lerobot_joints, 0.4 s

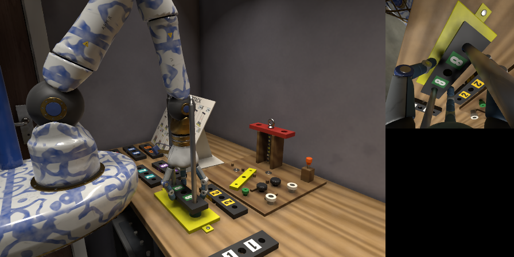R joints 11 29 1 140 -2 12 -11, 341 -52 53, -2 0 -100, 100 3 -2, 88, tips 0 -38 147, 52 33 151, -48 30 148. Torso joints 578. Base. Camera 21 -615 431, 52 81 -28, 84 -54 -3
{"j1.pos": 11.3, "j2.pos": 29.0, "j3.pos": 0.8, "j4.pos": 140.3, "j5.pos": -1.8, "j6.pos": 11.7, "j7.pos": -10.7, "grip.pos": 62, "thumb_x.pos": 0.0, "thumb_y.pos": -38.2, "thumb_z.pos": 147.5, "index_x.pos": 51.5, "index_y.pos": 33.0, "index_z.pos": 150.7, "middle_x.pos": -47.9, "middle_y.pos": 30.4, "middle_z.pos": 148.0, "t1.pos": 578.3, "forward.pos": 0.0, "left.pos": 0.0, "turn_left.pos": 0.0}

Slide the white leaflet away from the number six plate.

{"j1.pos": 10.9, "j2.pos": 29.4, "j3.pos": 0.5, "j4.pos": 140.4, "j5.pos": -1.9, "j6.pos": 11.3, "j7.pos": -10.6, "grip.pos": 76, "thumb_x.pos": 0.0, "thumb_y.pos": -40.8, "thumb_z.pos": 146.5, "index_x.pos": 66.7, "index_y.pos": 39.7, "index_z.pos": 147.9, "middle_x.pos": -58.5, "middle_y.pos": 35.1, "middle_z.pos": 147.8, "t1.pos": 578.3, "forward.pos": 0.0, "left.pos": 0.0, "turn_left.pos": 0.0}
